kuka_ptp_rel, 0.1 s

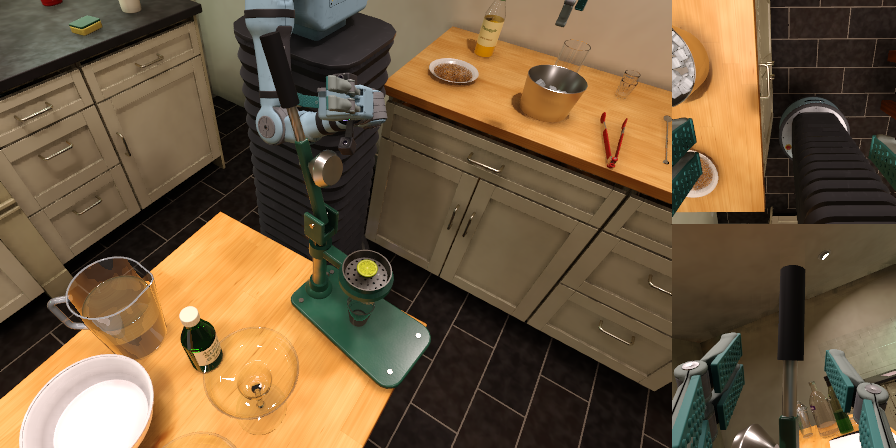R joints 10 17 115 -100 -79 80, 332 -472 388, 2 -85 52, -92 -21 -32, 64. L joints 101 0 13 0 -114 0, 551 212 354, 0 0 -100, 0 -100 0, 120. Torso joints 490. Camera 644 -900 702, -34 58 -74, 83 56 5

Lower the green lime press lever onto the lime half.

R: PTP_REL {A1 -0.99, A2 1.74, A3 0.27, A4 -0.49, A5 -0.18, A6 0.99}
